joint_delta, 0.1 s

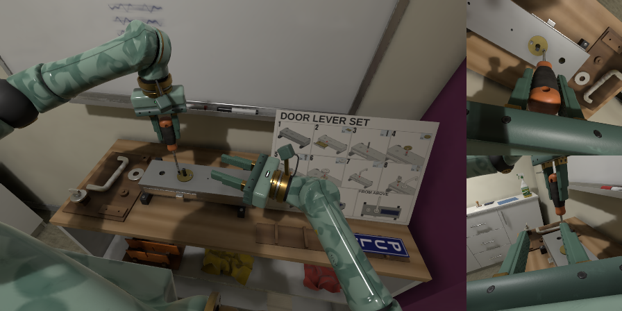R joints 15 43 -10 123 133 -57 -49, 436 -129 223, 25 97 -1, 97 -25 3, 44. L joints 98 12 -72 85 136 -136 -38, 514 24 239, 0 0 -100, -32 95 -1, 32. Torso joints 254. Base. Camera 105 -202 584, 72 10 -69, 15 -99 1

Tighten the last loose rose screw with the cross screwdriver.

R500500500500500500500500 L473493533497511451225468 B500500500
